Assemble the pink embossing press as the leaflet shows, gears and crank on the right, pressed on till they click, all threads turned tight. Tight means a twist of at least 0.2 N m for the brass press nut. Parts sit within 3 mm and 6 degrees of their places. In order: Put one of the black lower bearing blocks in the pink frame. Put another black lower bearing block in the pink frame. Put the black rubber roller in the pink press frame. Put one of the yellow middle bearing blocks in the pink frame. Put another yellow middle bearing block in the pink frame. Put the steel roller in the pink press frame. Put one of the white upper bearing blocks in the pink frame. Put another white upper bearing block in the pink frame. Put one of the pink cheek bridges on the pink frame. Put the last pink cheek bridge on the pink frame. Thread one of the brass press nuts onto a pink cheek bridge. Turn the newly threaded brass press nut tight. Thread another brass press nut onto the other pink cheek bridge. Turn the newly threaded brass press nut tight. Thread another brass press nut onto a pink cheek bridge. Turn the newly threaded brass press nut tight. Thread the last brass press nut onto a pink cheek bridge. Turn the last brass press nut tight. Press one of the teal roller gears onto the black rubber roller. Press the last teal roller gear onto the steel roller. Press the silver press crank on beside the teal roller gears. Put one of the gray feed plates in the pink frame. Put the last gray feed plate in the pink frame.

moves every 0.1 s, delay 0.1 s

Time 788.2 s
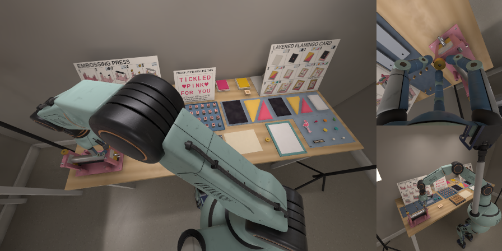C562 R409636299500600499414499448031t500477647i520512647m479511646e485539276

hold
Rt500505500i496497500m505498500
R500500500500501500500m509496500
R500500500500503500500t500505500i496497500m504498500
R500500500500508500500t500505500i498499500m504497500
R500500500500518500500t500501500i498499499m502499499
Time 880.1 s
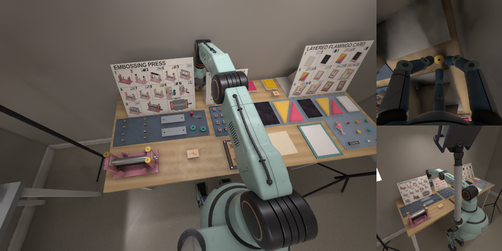C562 R513658414493600494565509575024t500480646i517510647m483510646e535582334

R501504499
R501505499500501499500m497501500
R500506499
R500508499
R501508499
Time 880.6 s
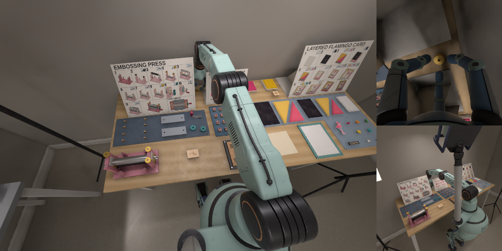C562 R514661413494600494566508575038t500473646i523513647m477513646e535582334

R501508500501500499500
R500507500
R500506499
R501505499
R501504500
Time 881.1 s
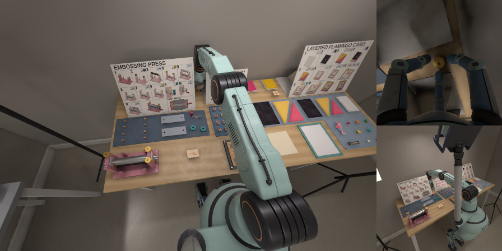C562 R514665413495600495566507575038t500473646i523513647m477513646e535582334

R500503500
hold
R500501499500501499500
hold
R500500500500500500500
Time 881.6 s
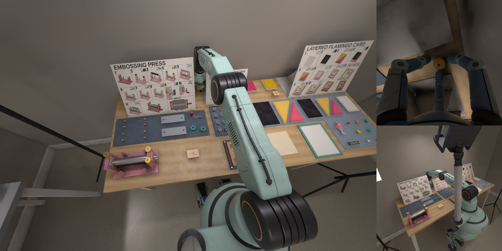C562 R514666413496600495567506574038t500473646i523513647m477513646e535582334

hold
Rt500506500i495497500m505497500
Rt500512500i490494500m510494500
Rt500512500i490494500
Rt500502499i497498499m503499499
Rt500504497i493496496m507496496
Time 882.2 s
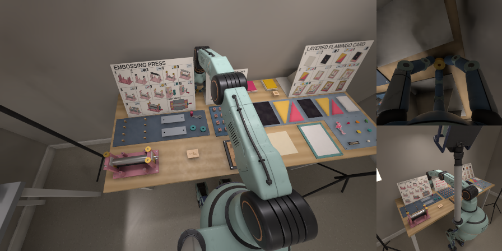C562 R514666413496600495566506574021t500482647i516509647m483509647e535583334

Rt500509495i487492492m513493493
Rt500512495i484491491m515492492
hold
Rt500510495m513493493
hold
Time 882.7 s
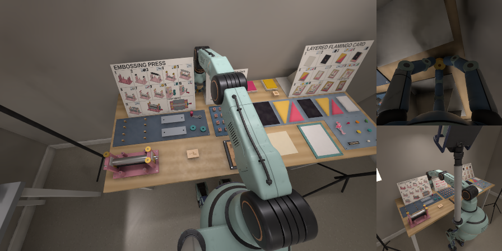C562 R514666413496600495566506574019t500483645i516509646m485508645e535583334

hold
R499495501
R499490501500499501500
R499487501
R499486501
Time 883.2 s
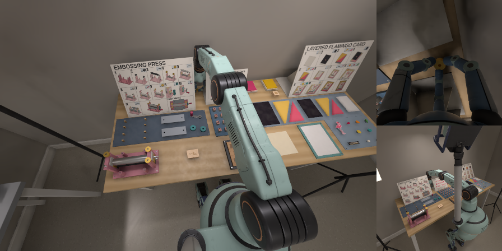C562 R514663413495600495566507575019t500483645i516509646m485508645e535581334

R498485502499499501500
R497484501
R498485501500499501500
R498484501500498501500
R499484501500498500500
